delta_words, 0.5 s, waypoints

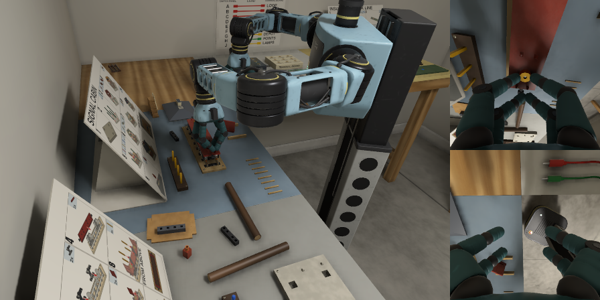R 70 488 1137, 0 100 0, 94 0 34, 57, tips 19 -37 119, 19 36 119, -19 36 119, -19 -36 119. L -18 520 758, 12 97 -21, 88 0 47, 13, tips 19 15 130, 19 -15 130, -19 -5 131, -19 7 131. Base. Camera 588, 3 58 82, 100 -4 0

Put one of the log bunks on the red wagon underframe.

R right 0 tipaway 0 close 1t500500500i500501500m500500500r500500500 L left 9 down 2 near 2 cw 32 close 13t499495498i501512495m500512494r500488494 B500500500
